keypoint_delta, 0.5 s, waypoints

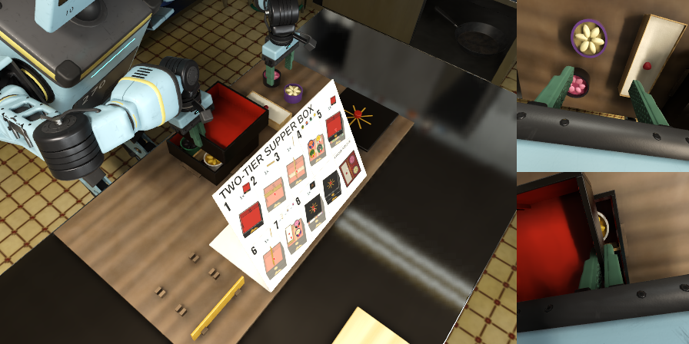R -151 880 735, 13 99 -10, -62 0 -78, 6. L 60 883 992, 0 100 1, -63 1 -78, 76. Base. Camera 1000, 0 81 58, 100 0 0

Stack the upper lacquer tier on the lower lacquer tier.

R480503491502498496509499506 L500500500
